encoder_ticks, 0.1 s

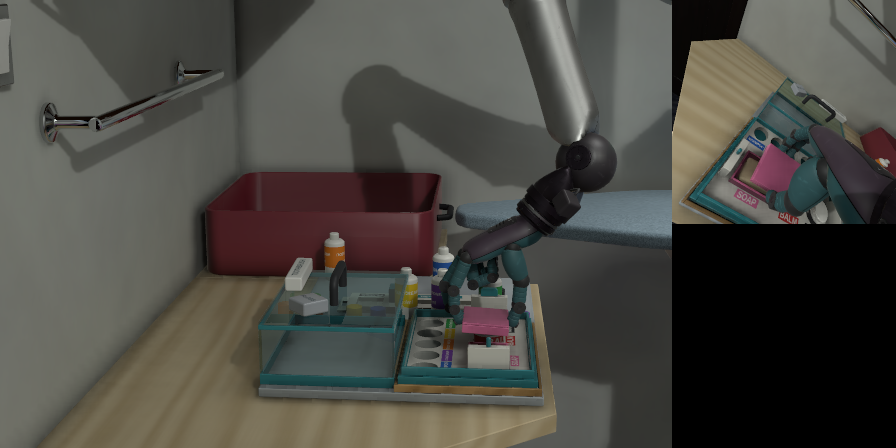R joints -8 74 27 125 18 -61 -27, 367 219 90, 4 5 -100, 95 32 6, 54, tips 15 11 124, 24 80 125, 6 80 125, -10 42 56, -22 42 51. Torso joints 856. Base. Camera -86 1557 541, 44 -87 -23, -90 -44 -2
1962,2884,2354,3476,2255,1358,1741,54,15,11,124,24,80,125,6,80,125,-10,42,56,-22,42,51,856,0,0,2048

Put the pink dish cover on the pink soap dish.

1925,2936,2367,3444,2275,1323,1738,39,16,30,122,23,72,124,6,71,124,-11,42,57,-22,42,51,857,0,0,2048
